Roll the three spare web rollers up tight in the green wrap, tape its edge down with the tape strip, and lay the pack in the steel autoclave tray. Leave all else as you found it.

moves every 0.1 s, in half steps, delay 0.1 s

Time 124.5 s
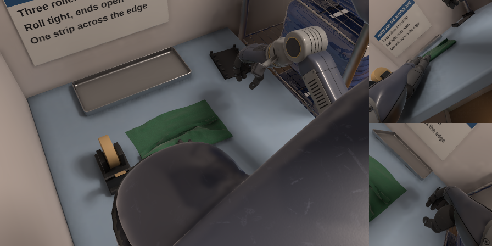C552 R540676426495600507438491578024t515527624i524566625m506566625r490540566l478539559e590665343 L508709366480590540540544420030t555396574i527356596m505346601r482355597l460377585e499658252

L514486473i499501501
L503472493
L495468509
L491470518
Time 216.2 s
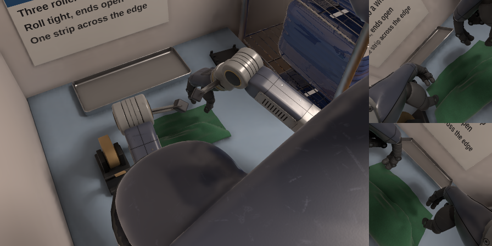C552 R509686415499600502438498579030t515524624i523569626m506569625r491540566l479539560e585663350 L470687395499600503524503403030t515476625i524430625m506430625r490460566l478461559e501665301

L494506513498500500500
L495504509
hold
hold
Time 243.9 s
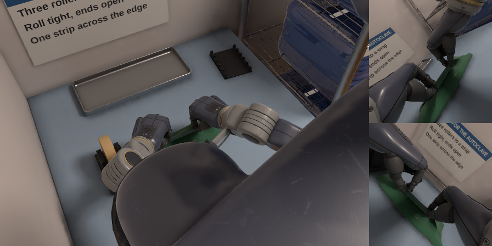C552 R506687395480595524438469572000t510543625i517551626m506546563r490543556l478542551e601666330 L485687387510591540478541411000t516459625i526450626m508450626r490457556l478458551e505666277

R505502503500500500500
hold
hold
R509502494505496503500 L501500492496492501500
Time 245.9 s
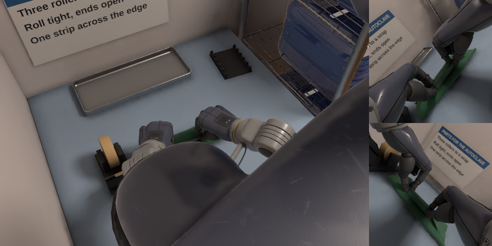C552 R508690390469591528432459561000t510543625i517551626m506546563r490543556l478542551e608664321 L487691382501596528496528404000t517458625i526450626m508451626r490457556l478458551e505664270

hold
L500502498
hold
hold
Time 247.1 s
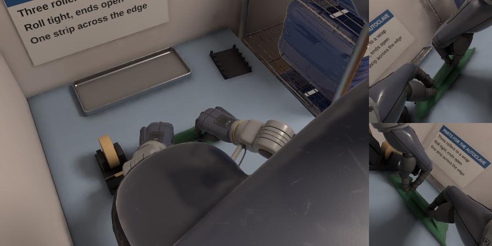C552 R508691390470591528432459561000t510543625i517551626m506546563r490543556l478542551e608664321 L487691382501596528496528404000t517458625i526450626m508451626r490457556l478458551e505664270

hold
hold
R499504508498500498500 L495504507498500500500
R496504515 L492504514
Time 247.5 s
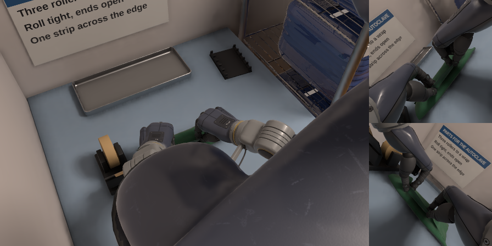C552 R508691390470591528432459561000t510543625i517551626m506546563r490543556l478542551e608664321 L487691382501596528495528404000t517458625i526450626m508451626r490457556l478458551e505664270

R495504517498500498500 L491504516496500499500
R495504517 L491504516
R493504519498500498500 L491504516498500500500
R495504519497500496500 L492504514498500500500
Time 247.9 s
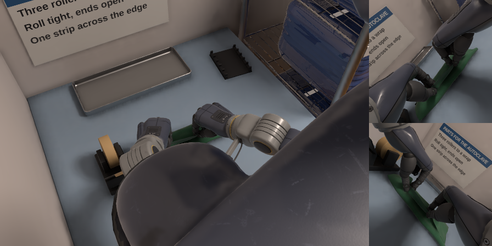C552 R506691393470592526432460561000t510543625i517551626m506546563r490543556l478542551e606665324 L485691385502596526496526404000t517458625i526450626m508451626r490457556l478458551e505665275

R495504517 L492504514496500501500
R494504515 L492504514
R498504511 L493504509
hold
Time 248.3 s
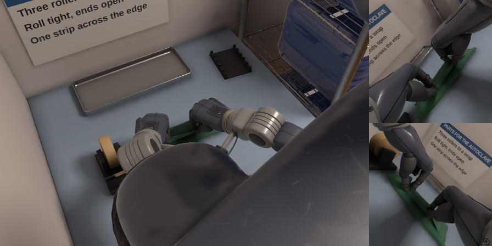C552 R504691397471592525431462561000t510543625i517551626m506546563r490543556l478542551e603666327 L484691388502597525496525403000t517458625i526450626m508451626r490457556l478458551e504666280

hold
hold
hold
hold
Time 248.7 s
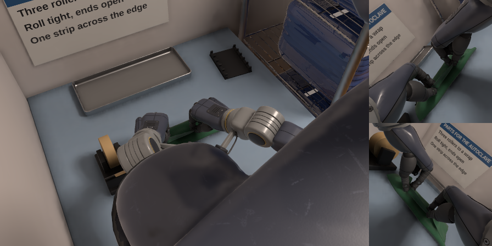C552 R504691397471592525431462561000t510543625i517551626m506546563r490543556l478542551e603666327 L483691388502597525496525403000t517458625i526450626m508451626r490457556l478458551e504666280

hold
hold
R504498499502500502500
R506492497505498503500
R507490493505498507500
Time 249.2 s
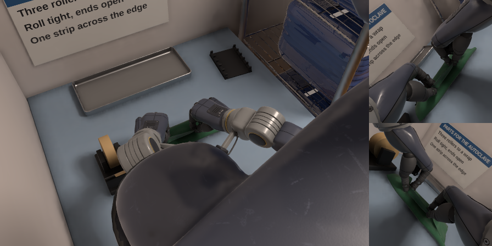C552 R504690397471592526431460561000t510543625i517551626m506546563r490543556l478542551e603666327 L483691388502597525496525403000t517458625i526450626m508451626r490457556l478458551e504666280

R509494490505498507500
R510496488507496507500
R510498488507496507500
R507500493
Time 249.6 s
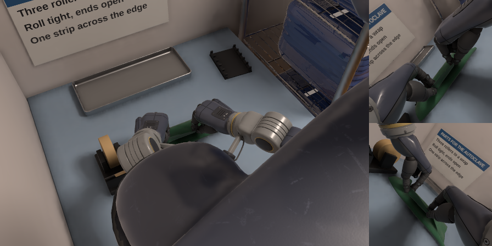C552 R506689395465589530432454557000t510543625i517551626m506546563r490543556l478542551e606665323 L483691388502597525495525403000t517458625i526450626m508451626r490457556l478458551e504666280

R506500497
hold
hold
hold
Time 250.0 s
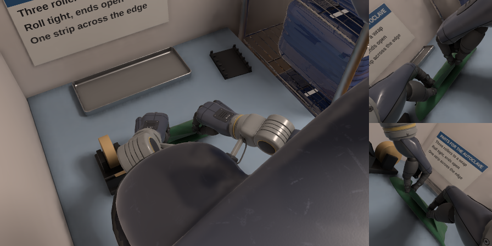C552 R506689394464588530432453557000t510543625i517551626m506546563r490543556l478542551e607664322 L483691388502597525495525403000t517458625i526450626m508451626r490457556l478458551e504666280

hold
hold
hold
hold
hold
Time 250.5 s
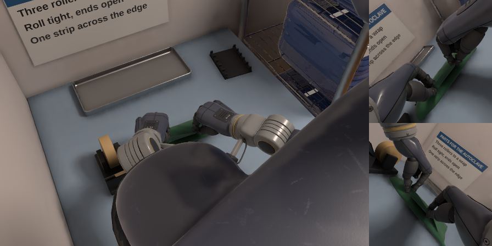C552 R506689394464588530432453557000t510543625i517551626m506546563r490543556l478542551e607664322 L483691388502597525495525403000t517458625i526450626m508451626r490457556l478458551e504666280

hold
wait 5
R500502498497502496500 L499498496
R499502496495504495500 L501494494
L502494489
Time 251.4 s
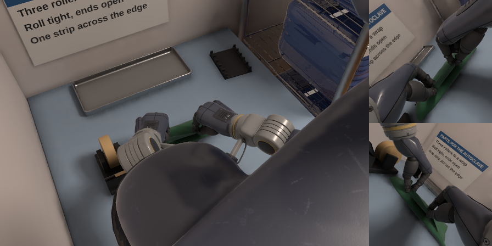C552 R506689394465589530432454557000t510543625i517551626m506546563r490543556l478542551e607665322 L484691388502597524495524403000t517458625i526450626m508451626r490457556l478458551e504666280

R501500496 L504496487
R502504498 L504500489m497512494
R500506500 L503504495
R499504506500500498500 L499502504
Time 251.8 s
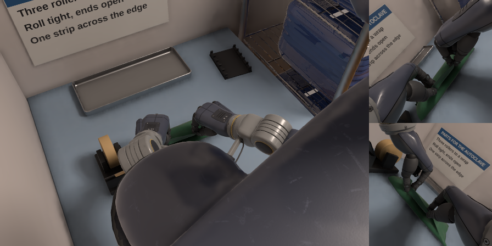C552 R506690394466590529432456559000t510543625i517551626m506546563r490543556l478542551e606665323 L484690386501597524496524403000t517458625i526450626m506453625r490457556l478458551e504666278

R496502513 L494500511498500500500m499510494
R494500515t506519493i503483493r500501500 L492500514t500482493i495510496m500507496
R494498513t507521492i504481491 L494500511498500500500t500480493
R494498513498500498500t507524491i504479490 L494500511t501478491i495512495m499508495
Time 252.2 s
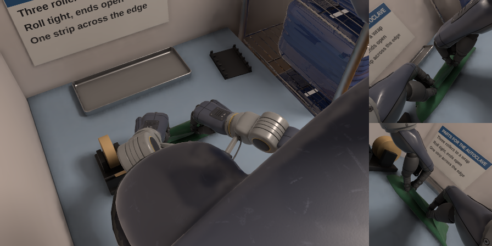C552 R504690397467590528432457559000t510543625i517551626m506546563r490543556l478542551e604665325 L483690389501597524496524403000t517458625i526449626m507454625r490457556l478458551e504666281

R494500513t506522492i503481492 L494500511498500500500t500476490i495514494m497510494
R494500515t507523491i504479490 L494502513
R494502515500500498500t507521493i504481492 L494502513498500500500
R494502513t507523491i504479490 L494500513t499478491i493511495m498508495
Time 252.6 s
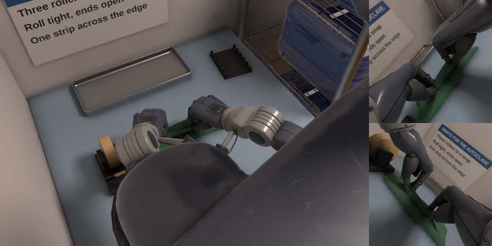C552 R503690399468591528431458559000t510543625i517551625m506546563r490543556l478542551e602666327 L482690391501597522496522403000t518458625i528450626m506454625r490457556l478458551e503666285

R496502511498500498500t507526490i504477489 L494498513498500500500t498485494i494508497m499505497
R497500507 Lt498487495m499504498
Rt506519494i503483493 Lt498485494m498505497
Rt505513496i501488496 Lt498487496m499504498
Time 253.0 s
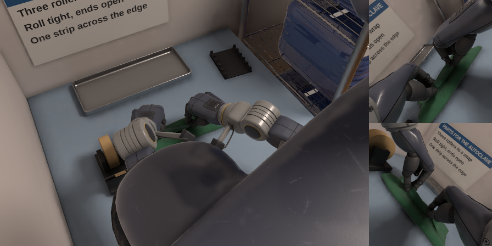C552 R502691402469591526431459560000t511543625i518551626m506546563r490543556l478542551e600666330 L481690394501598521496521402000t518458625i526448626m506455624r490457556l478458551e502666288

Lt498488496i496509497m499503499
Lt498487495m500503498
R502500500t506516495i502487495 Lt499485494i496511496m500505497
Lt499483494i496511496
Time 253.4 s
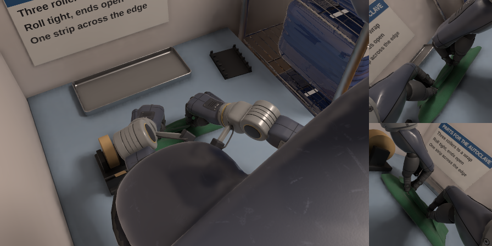C552 R502690402469591527431459560000t510542625i517550625m506546563r490543556l478542551e600666330 L481690394501598521496521402000t518458625i526448626m506455624r490457556l478458551e502666288

Lt499481492i495512495m498506496
Lt499478491i494513495m498507496
Lt499477490i494514494m499508495
Lt500481493i496514495m501505498
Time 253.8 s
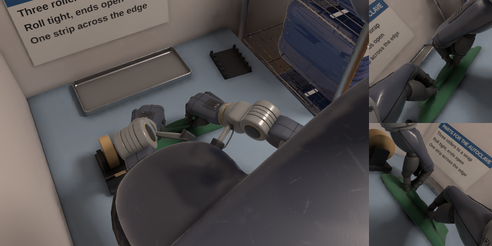C552 R502691402469591526431459560000t510542625i517550625m506546563r490543556l478542551e600666330 L481690394501598521496521402000t517457625i524447626m504457623r490457556l478458551e502666288

Rt506517495i502486495 Lt500483494i497513495m502504498
Rt506516495i502487495 Lt500481493i497514495m501505497
Lt498488495i496510496m501503498
L500500500t498489496m499503498
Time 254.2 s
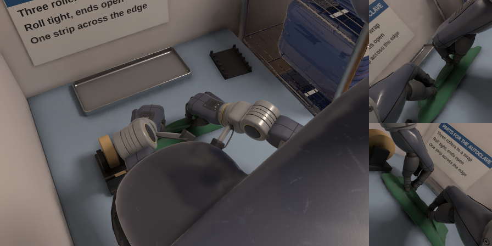C552 R502691402469591526431459560000t510542625i517551625m506546563r490543556l478542551e600666330 L481690394501598521496521402000t518457625i527447626m506455625r490457556l478458551e502666288

hold
Lt498489496
R501496496 L501498496
R505492491 L504494489
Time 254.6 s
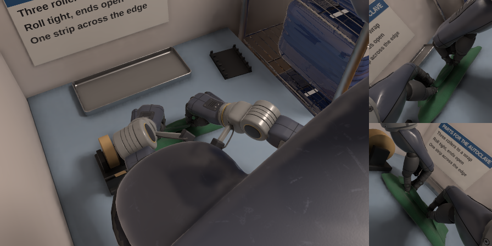C552 R502691402469591526431459560000t510542625i517551625m506546563r490543556l478542551e600666330 L481690394501598521495521402000t518457625i525446627m505455624r490457556l478458551e502666288

R508492486 L508492485
R509492482 L511492482
R510496478502500502500 L510496478
R510498476 L510498476
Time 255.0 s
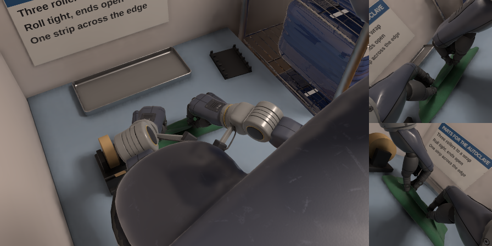C552 R503689400469591526431459560000t510542625i517551625m506546563r490543556l478542551e602666328 L482689391501598521496521402000t518457625i525446627m505455624r490457556l478458551e503666285

R510500476 L512498478
R512500478502500502500 L512498478
R512500478 L512500476
R512500476 L512500478
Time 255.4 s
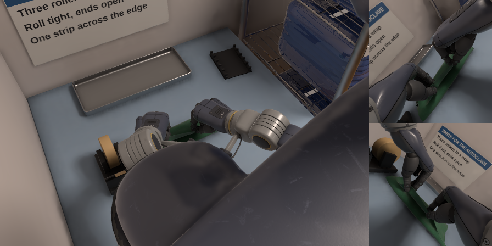C552 R505689395468591528431458559000t510542625i517551625m506546563r490543556l478542551e605665324 L484689386501598521496521402000t518457625i525446627m505455624r490457556l478458551e504666280

R512500476500500502500 L510500478
R510500476 L510498476
R509500480 L509498480
hold
